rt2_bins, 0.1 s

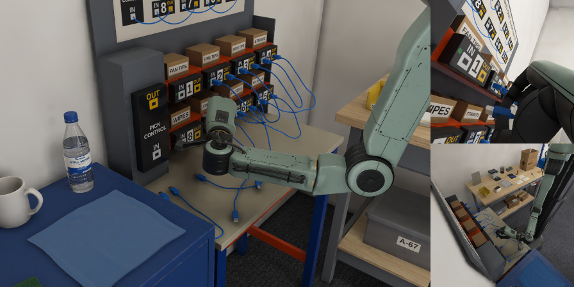R 614 67 202, 66 -54 -52, 25 -50 83, 1, tips 22 42 129, 24 69 131, 8 54 75, -14 52 67. Base. Camera -176 830 714, 63 -61 -48, -69 -72 2

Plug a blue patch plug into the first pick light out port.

0 129 125 134 115 122 124 255 128 125 130 128 130 130 128 128 128 128 128 128 128 128 128
